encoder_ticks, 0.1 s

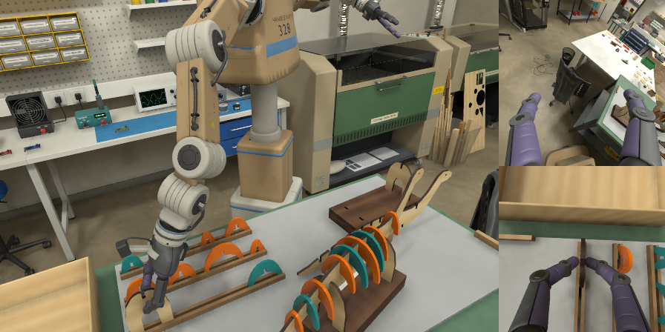R joints 56 80 -134 54 -32 10 -52, 19 -795 95, -32 -32 -89, -72 70 0, 7, tips 0 -12 146, 0 12 147. L joints 39 78 -19 142 -59 -21 -124, 425 291 438, 78 -35 -52, -12 -90 43, 126, tips 0 75 146, 0 -74 147. Torso joints 739. Base. Camera 381 -1117 619, -33 81 -49, 94 35 -6
2679,2958,521,2657,1682,2157,1457,7,0,-12,146,0,12,147,2487,2932,1828,3662,1377,1806,636,126,0,75,146,0,-74,147,739,0,0,2048

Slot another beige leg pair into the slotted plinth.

2680,2958,521,2657,1682,2157,1457,0,0,-6,146,0,6,147,2487,2932,1828,3662,1377,1806,636,126,0,75,146,0,-74,147,739,0,0,2048
